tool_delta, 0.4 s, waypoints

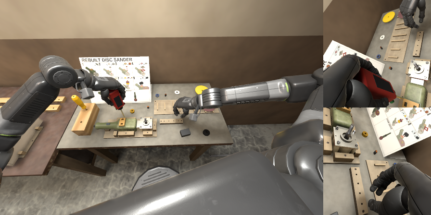R 101 528 338, 0 100 0, -79 0 61, 13, tips 15 33 125, 24 61 126, 7 61 125, -9 41 66, -21 39 59. L -201 392 328, -1 100 0, -70 -1 -72, 36, tips 16 -21 124, 21 -72 126, 4 -72 125, -13 -70 122, -28 -67 109. Base. Head -17 53. Camera 641, 0 81 59, 100 0 0

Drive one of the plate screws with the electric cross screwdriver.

R499499500500500500501t500500500i500501500m500500500r500500500l500500500 L559433509500500470485t499464487i499522493m500512496r500506498l500500500 B500500500 E505496
